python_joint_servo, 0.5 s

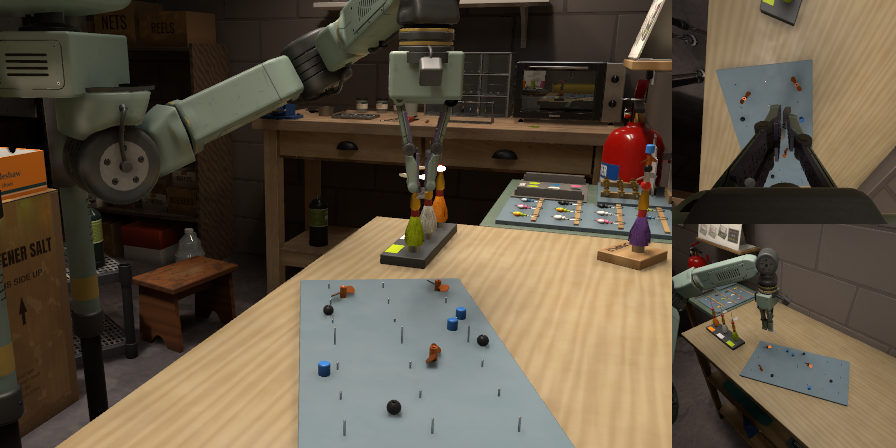R joints -40 109 68 101 66 107 21, 659 -117 166, 0 0 -100, 100 0 0, 7. Torso joints 603. Base. Camera 597 -918 310, -5 97 -25, 100 5 0
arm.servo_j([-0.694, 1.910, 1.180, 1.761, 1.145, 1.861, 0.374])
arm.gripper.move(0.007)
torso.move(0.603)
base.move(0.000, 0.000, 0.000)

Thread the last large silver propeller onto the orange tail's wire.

arm.servo_j([-0.824, 1.924, 1.154, 1.653, 1.153, 1.930, 0.986])
arm.gripper.move(0.000)
